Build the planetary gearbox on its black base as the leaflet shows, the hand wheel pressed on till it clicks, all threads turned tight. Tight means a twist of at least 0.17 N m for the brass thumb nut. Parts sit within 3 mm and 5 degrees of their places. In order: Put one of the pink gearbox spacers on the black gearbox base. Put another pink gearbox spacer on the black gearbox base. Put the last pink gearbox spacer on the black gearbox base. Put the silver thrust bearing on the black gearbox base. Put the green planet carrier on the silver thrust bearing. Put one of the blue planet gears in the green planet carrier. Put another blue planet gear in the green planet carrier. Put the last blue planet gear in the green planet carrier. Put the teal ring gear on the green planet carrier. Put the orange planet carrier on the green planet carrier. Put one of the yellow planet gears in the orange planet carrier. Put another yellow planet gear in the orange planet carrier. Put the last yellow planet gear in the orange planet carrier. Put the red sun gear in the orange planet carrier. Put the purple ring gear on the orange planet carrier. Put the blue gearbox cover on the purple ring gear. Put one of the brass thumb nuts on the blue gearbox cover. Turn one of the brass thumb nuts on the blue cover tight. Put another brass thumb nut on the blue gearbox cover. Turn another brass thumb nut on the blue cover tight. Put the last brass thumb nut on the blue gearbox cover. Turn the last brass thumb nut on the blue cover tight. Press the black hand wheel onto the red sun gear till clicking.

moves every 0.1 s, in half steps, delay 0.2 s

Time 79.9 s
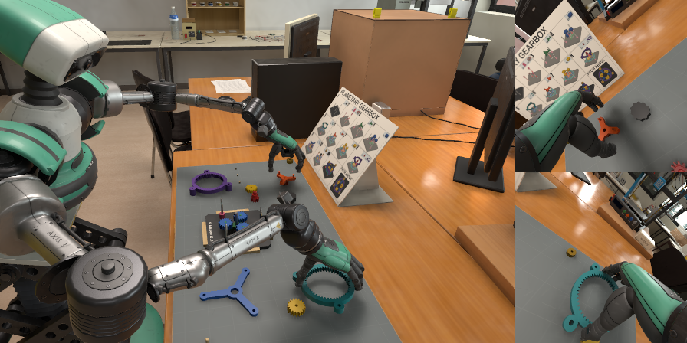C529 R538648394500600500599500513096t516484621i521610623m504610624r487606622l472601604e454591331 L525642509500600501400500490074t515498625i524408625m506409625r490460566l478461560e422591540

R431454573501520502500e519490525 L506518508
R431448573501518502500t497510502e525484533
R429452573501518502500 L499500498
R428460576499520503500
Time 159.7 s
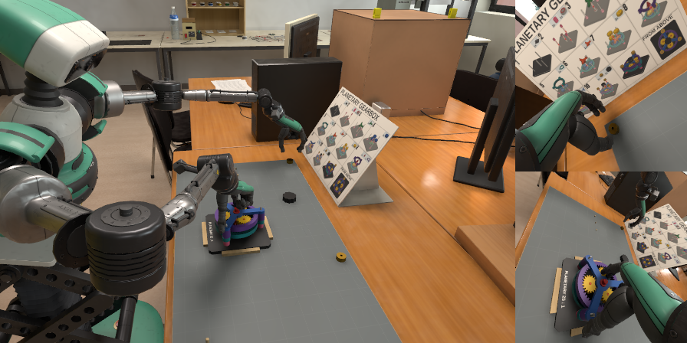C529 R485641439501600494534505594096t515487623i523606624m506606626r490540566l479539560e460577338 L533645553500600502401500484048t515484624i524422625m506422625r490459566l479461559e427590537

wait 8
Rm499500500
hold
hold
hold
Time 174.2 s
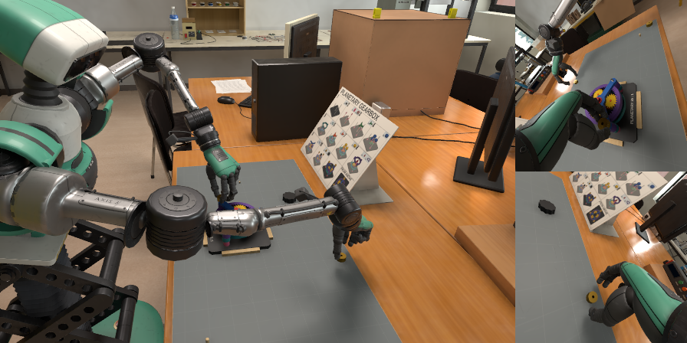C529 R555649420499600499557501582047t515516624i524578626m506578625r490540566l478539560e468589366 L476638460500600501435500576016t515469624i524439625m506437625r490459557l478459552e416557542

L502498499498570501500t500480493r499499499e515580505
L502498499500588500500t501476491i499508497m500509496e533576486
L501498497500606500500t501474490i498509497m500510496
L501498497499618503500t501472489i498512496m500512495
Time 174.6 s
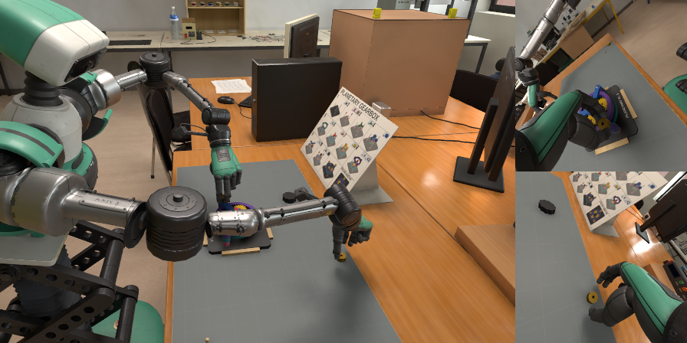C529 R555649420499600499557501582047t515516624i524578626m506578625r490540566l478539560e468589366 L476639460501600501478499598017t516470624i524439625m505438625r490458556l478458551e417571544

L500496496499612503500t501471488e573516432
L500496496499570503500i497513495
L500496496499528503500t500473489i497512496
Lt499475490i497511496m500511495
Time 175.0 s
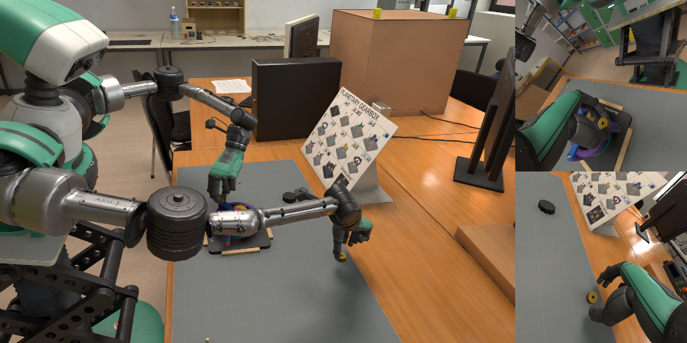C529 R555650420499600499557501582047t515516624i524578626m506578625r490540566l478539560e468589366 L477639460501600500552499585015t516469624i525439625m505438625r489457556l478458551e430579535

Lt499477491m500510496
L498498496501498502500t499484495i498507498m500507498
L498498496501494502500t500495499i500502499m500502499
L498498496502480499500t500501500i500499500m500499500
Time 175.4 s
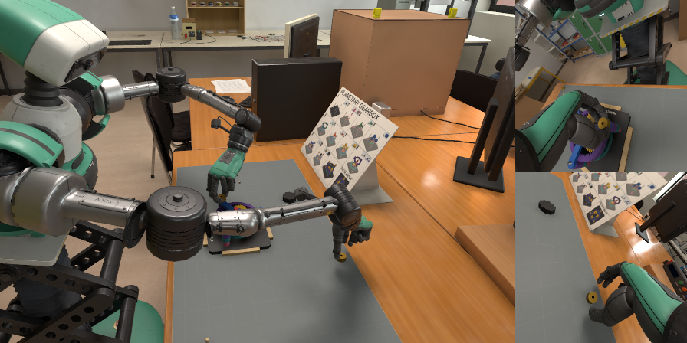C529 R555649420499600499557501582047t515516624i524578626m506578625r490540566l478539560e468589366 L477639461500600500557500582016t516469624i524438625m505437625r489457556l478458551e432579532

L500498496502444499500i500499500
L498498496500408500500t500501499i500498500m500498500e444484552
L497498499500392500500
L496498500500392500500e441464545
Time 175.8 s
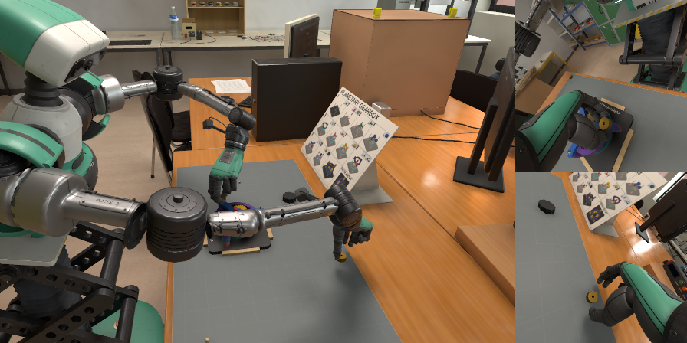C529 R555649420499600499557501582047t515516624i524578626m506578625r490540566l478539560e468589366 L477639460501600501532499595021t516472624i524436625m505437625r489457556l478458551e429579536

L497500497498406501500e456460529
L499500498498418501500
L500498500500424500500
L497500499500426500500t501498500e493466499
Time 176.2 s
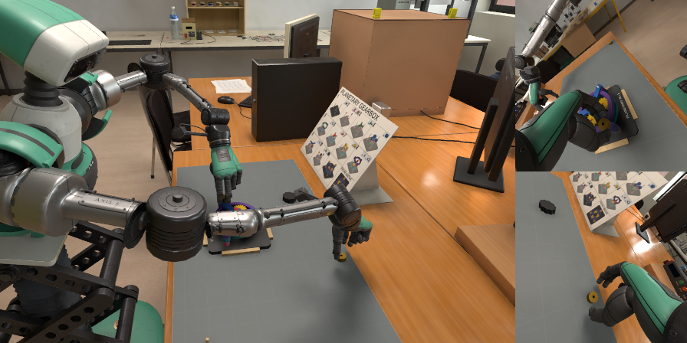C529 R555649420499600499557501582047t515516624i524578626m506578625r490540566l478539560e468590366 L477639460500600501462499592023t516473624i524435625m505435625r489457556l478458551e417572545

L499500498499426498500
L500500500500424500500
L500498500500414500500
L502498499500404500500e548500465
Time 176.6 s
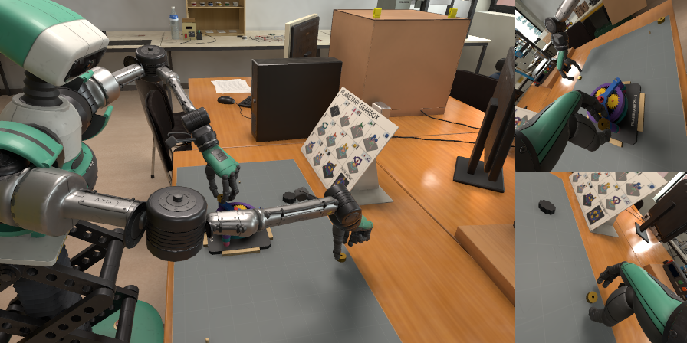C529 R555649420499600499557501582047t515516624i524578626m506578625r490540566l478539560e468589366 L476639460500600500420500560022t516472624i524435625m505435625r489457556l478458551e415566545

L502498499499394498500
L500498500502390499500e577496431
L500500500502388499500
L500500500503388501500e575510416
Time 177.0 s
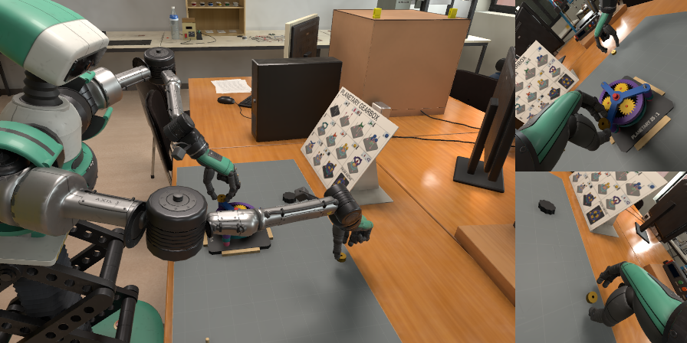C529 R555649420499600499557501582047t515516624i524578626m506578625r490540566l478539560e468589366 L476638460500600499400500495022t516472624i524435625m505435625r489457556l478458551e423566539

L498502501501388502500e565512416
L498500501502388504500e552482408
L497498499502388504500e539452403
L497498499503394501500e526438407
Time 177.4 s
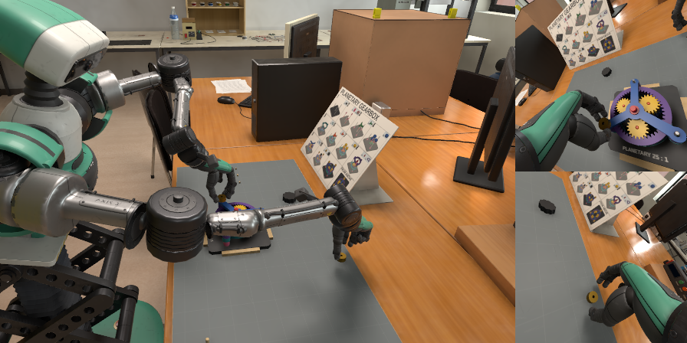C529 R555650420499600499557501582047t515516624i524578626m506578625r490540566l478539560e468590366 L476639460501600499434500425022t516472624i524435625m505435625r489457556l478458551e438568523

L497498499503428501500e513458438
L499498498501468502500
hold
hold
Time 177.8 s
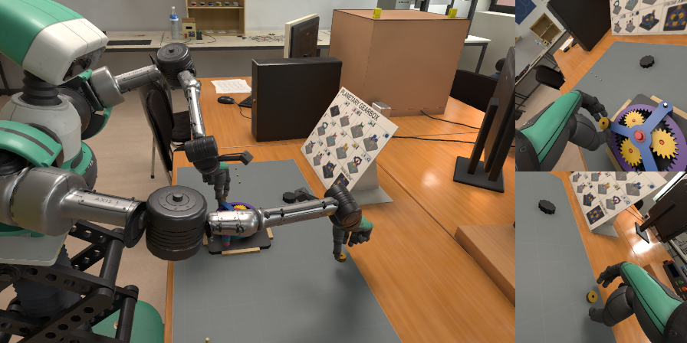C529 R555649420499600499557501582047t515516624i524578626m506578625r490540566l478539560e468589366 L477638460501600501490501401022t516472624i524435625m505435625r489457556l478458551e444558506

L500498500500506500500t499502500i499501500m501501500r501502510l501503509
L500498500500518500500t499496499i499502499m501502499l501503508
L500500500500552500500t500482495i498509498m500508497r500501506l501501504
L498500501500588500500t503470488i498515495m500514494r500499498l500499498e476472541
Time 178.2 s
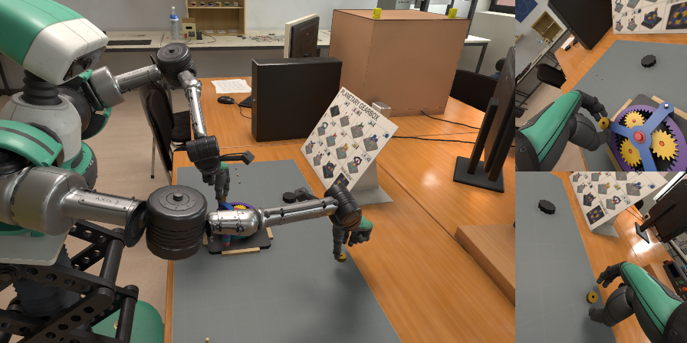C529 R555649420499600499557501582047t515516624i524578626m506578625r490540566l478539560e468589367 L477638460500600501488501401022t516472624i524435625m506435625r490459561l479460556e444558506

L498500501500608500500t503468486i498516494m499515493r500500497l501500497
L500498500500610500500i498516494r500500497l501500498e455472569
L500498500500610500500r500500497l501499498
L502498499500610500500i497516494l500500498e440494584
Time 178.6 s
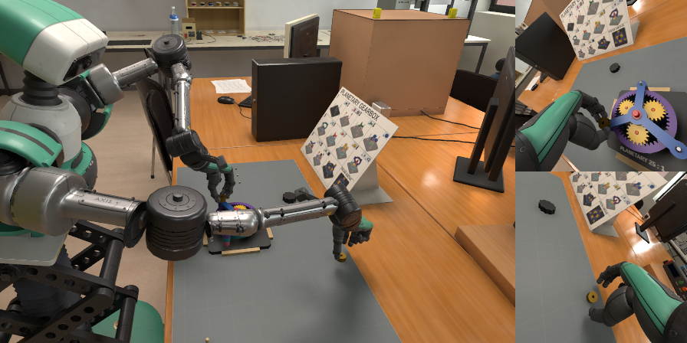C529 R555649420499600499557501582047t515516624i524578626m506578625r490540566l478539560e468589366 L476638460500600500432500427015t517468623i524437625m505438624r490459562l479460556e439554513

L502498499500610500500r500500497l500500498e432496585
L502498499499610498500
L502498499499604498500t502469486m501514494r500499498l500499498e438502559
L501500497500598500500
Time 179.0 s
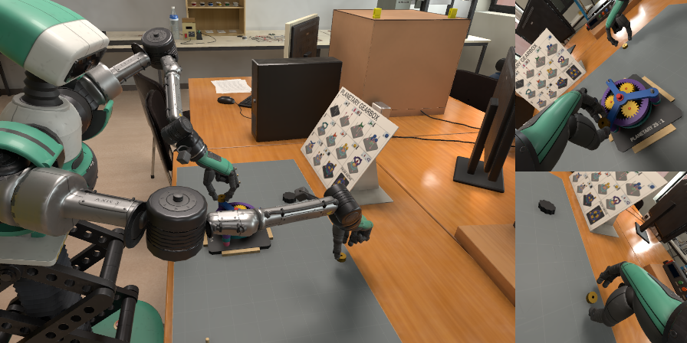C529 R555649420499600499557501582047t515516624i524578626m506578625r490540566l478539560e468589366 L476638460499600501400499498015t517468623i523438625m504438624r490459559l479460553e427552530

L501500497500584500500e474472505
L500500496498568501500t501470487i498515495r499499499l500499499
L502500495498556501500t501471488m500513494
L502500495498550501500t501472488i498514495r499499499e502522510
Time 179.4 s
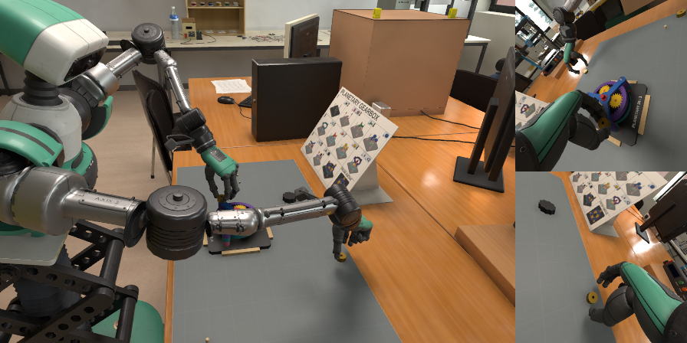C529 R555649420499600499557501582047t515516624i524578626m506578625r490540566l478539560e468589366 L476638460500600501420500560015t516468623i523438624m505438624r490458557l479459552e417549538

L502500495500554500500t501473489i498512496m501511495r500499499e501568534
L501500497501562502500t501474489i499510496m501509496e505598542
Re499494498 L501498497499568503500t501475490e509604527
L499498498499574503500t500476492i499509497m500508497e519590509
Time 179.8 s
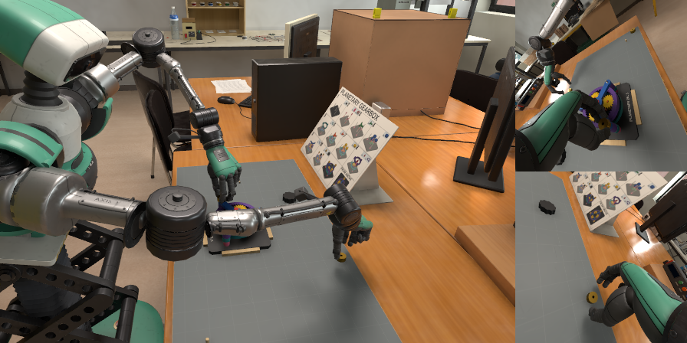C529 R555649420499600499557501582047t515516624i524578626m506578625r490540566l478539560e468589366 L476639460501600501448500586016t516469624i523439625m506439624r490457556l478458551e417553540

L499498498498590501500t500475491
L498498496498604501500t500476491i498510497m500509496
L500498496499612503500t500478492e569530443
L500498496500600504500t500479492m500509496
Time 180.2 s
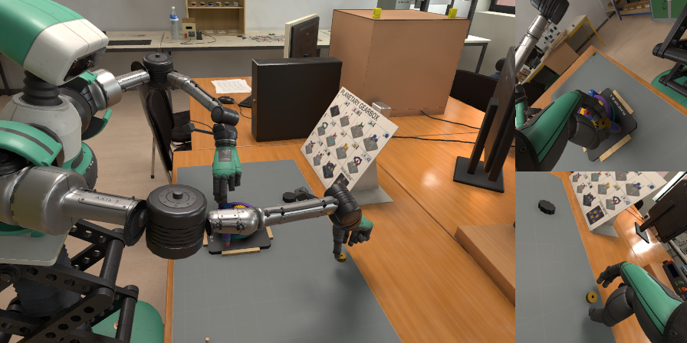C529 R555649420499600499557501582047t515516624i524578626m506578625r490540566l478539560e468588366 L477639461501600501504499600016t516469624i524438625m506438625r490457556l478458551e421571542

L498498494499560503500
hold
Lt499477491i498512496m499510496
hold
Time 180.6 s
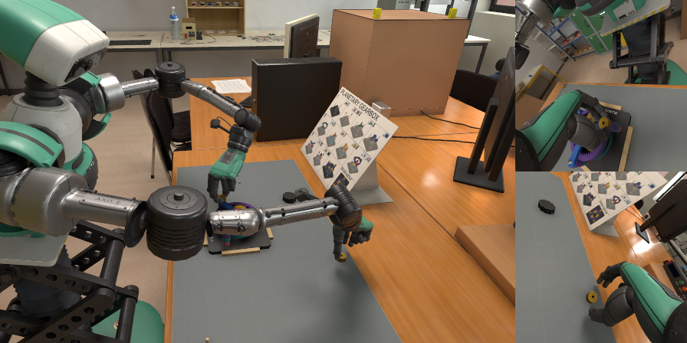C529 R555649420499600499557501582047t515516624i524578626m506578625r490540566l478539560e468589366 L477639461501600500556499583016t517469624i524438625m506438625r490457556l478458551e432576532

L498498496501498502500t499484495i498508497m500507497
L498498496501494502500t500496499i499502499m501501499
L498498496501476502500t500501500i500499500m501499500
L498498496501434502500t500501500i500498500m500498500e462484538
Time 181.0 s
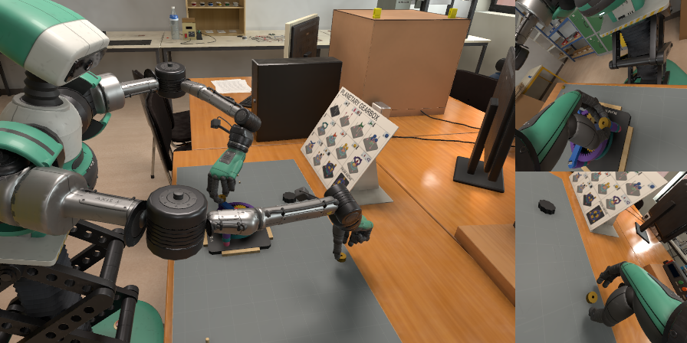C529 R555649420499600499557501582047t515516624i524578626m506578625r490540566l478539560e468589366 L477639460501600500556499583016t516469624i524438625m506438625r490457556l478458551e432576532

L497500497500398500500t500501500i500498500
L496500500500388500500
L495500498498394501500m500499500e446456536
L498498496498410501500t501499499
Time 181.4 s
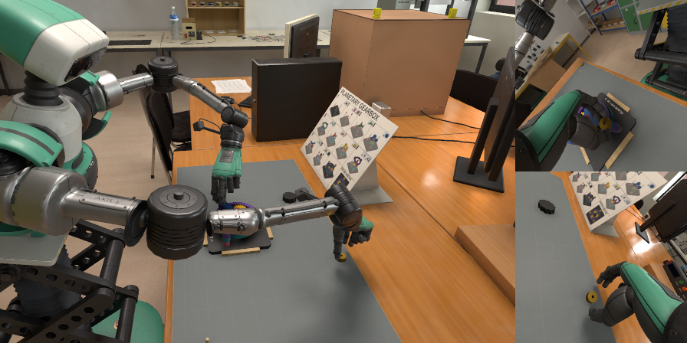C529 R555649420499600499557501582047t515516624i524578626m506578625r490540566l478539560e468589366 L477639460500600501507499600022t516472624i524435625m506436625r490457556l478458551e425573539

L499498498499424498500e477442503
L497500499500432500500t501498499e486460502
Re499502498 L497498499500434500500e491496504
L497500499500428500500e499534507
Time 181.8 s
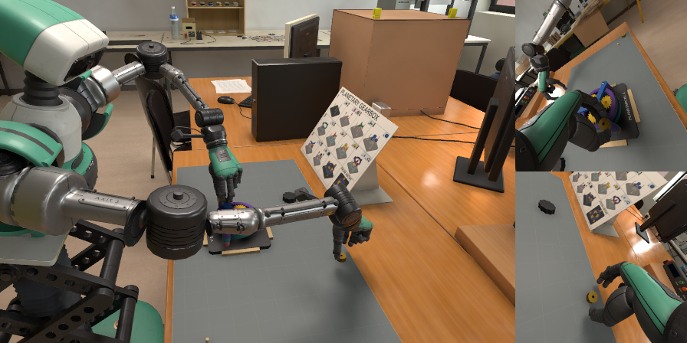C529 R555649420499600499557501582047t515516624i524578626m506578625r490540566l478539560e468589366 L477639460500600501447500585023t516473624i524435625m506435625r490457556l478458551e416563544

L503498501500420500500t499500500i499500500r500503510l501503509e507538506
L503498501499414498500t499492499i499504499m500504499r500502508l501502507
L502500499500404500500t500484496i499508498m499508497r500501503l500501503
L502498499500390500500t502481494i499509497m499509496r500500497l500500498e570502444
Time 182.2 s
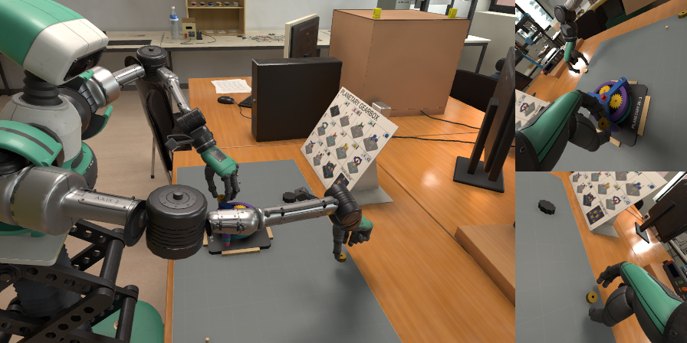C529 R555649420499600499557501582047t515516624i524578626m506578625r490540566l478539560e468589366 L476638460499600500412499547022t516472623i524435625m506435625r490459561l479461556e416566545

L501500502502380499500t502487496i499506499m500507498r500500497l501499498
L501500502502376499500t502491498i499504499m500505499r500500497l501499498e587502409
L501498502503376501500t501494499i499503500m500503500l501499498
L498500501503376503500t501496500i499501500m500502500r500499497l500500498e568496400
